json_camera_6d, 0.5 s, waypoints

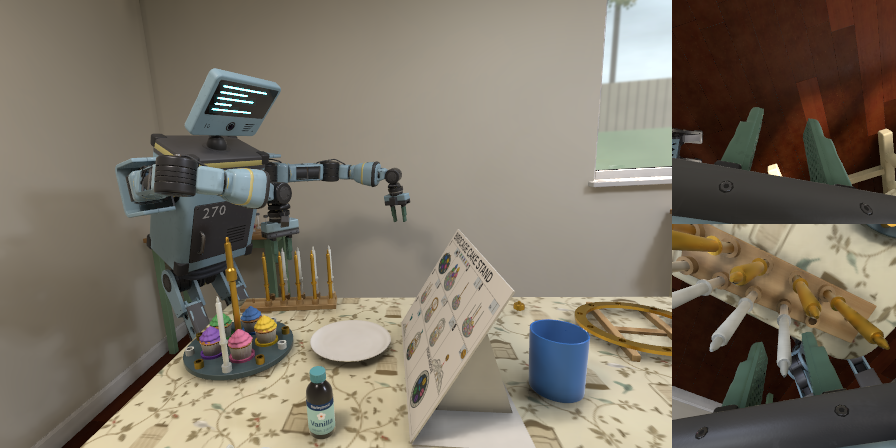R -171 107 1150, 6 98 20, -83 16 -54, 34. L 303 -23 1689, 18 96 21, 77 -1 -64, 40. Base. Camera 470, -6 -98 -19
{"right": {"position": [-0.171, 0.107, 1.150], "rotation": [0.560, 0.132, -0.818, -0.826, 0.161, -0.540], "gripper": 0.034}, "left": {"position": [0.303, -0.023, 1.689], "rotation": [0.609, -0.274, 0.744, 0.772, -0.009, -0.635], "gripper": 0.040}, "base": [0.000, 0.000, 0.000]}

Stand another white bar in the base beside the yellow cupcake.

{"right": {"position": [-0.171, 0.107, 1.148], "rotation": [0.561, 0.131, -0.818, -0.826, 0.163, -0.540], "gripper": 0.000}, "left": {"position": [0.303, -0.023, 1.689], "rotation": [0.609, -0.274, 0.744, 0.772, -0.009, -0.635], "gripper": 0.040}, "base": [0.000, 0.000, 0.000]}
